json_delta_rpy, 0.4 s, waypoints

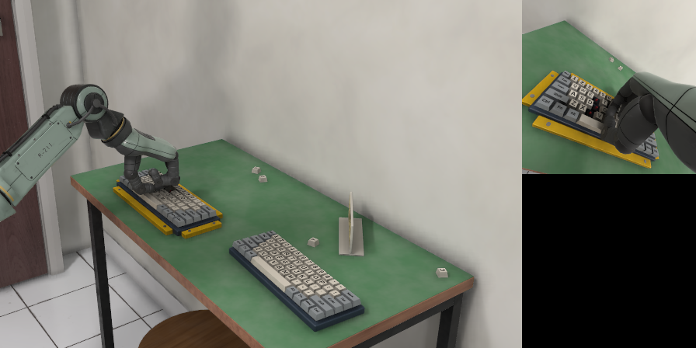R 376 270 28, 5 2 -100, 91 41 6, 0, tips 22 46 129, 25 63 131, 8 52 90, -13 48 80. Base. Camera 506 -1043 650, 6 91 -41, 100 -7 1

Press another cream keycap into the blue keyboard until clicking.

{"arm": {"position": {"x": -0.1, "y": -1.1, "z": -23.6}, "rotation": {"roll": 0.3, "pitch": 0.0, "yaw": -3.2}, "thumb": {"thumb_x": 0.6, "thumb_y": 3.9, "thumb_z": -1.7}, "index": {"index_x": 1.2, "index_y": -4.5, "index_z": -2.1}, "middle": {"middle_x": 0.0, "middle_y": 0.0, "middle_z": -3.0}, "ring": {"ring_x": 0.0, "ring_y": 0.0, "ring_z": -3.0}}, "base": {"forward": -0.1, "left": 0.0, "turn_left": 0.0}}
